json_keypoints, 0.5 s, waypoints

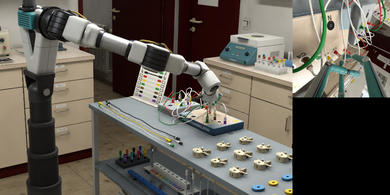R 762 -326 85, 60 53 -60, 46 39 80, 40, tips 0 53 154, 12 7 200, -11 7 199. Base. Camera -837 -1829 763, 60 75 -28, 79 -62 2
{"arm": {"points": [690.2, -388.8, 157.3, 748.4, -337.5, 60.9, 776.1, -314.0, 109.0], "thumb": [0.0, 53.2, 154.1], "index": [11.7, 6.7, 199.6], "middle": [-11.1, 6.8, 199.1]}, "base": [0.0, 0.0, 0.000]}

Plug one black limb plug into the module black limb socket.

{"arm": {"points": [658.3, -354.9, 243.5, 710.9, -316.6, 138.2, 749.7, -299.2, 181.4], "index": [11.7, 6.7, 199.2], "middle": [-12.0, 7.6, 199.0]}, "base": [0.2, 0.0, 0.000]}
